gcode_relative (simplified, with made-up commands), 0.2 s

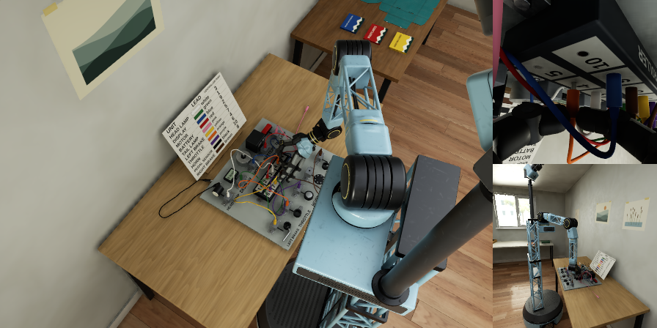R 396 -400 76, 61 50 -61, -64 77 -2, 4, tips 0 -17 159, 30 95 176, 0 11 161, -30 94 176. Base. Camera 168 583 1657, 19 -49 -85, -93 -38 0

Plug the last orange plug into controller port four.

G91 G1 X-0.6 Y-0.4 Z-6.9 A0.0 B0.0 C0.0 S0.0
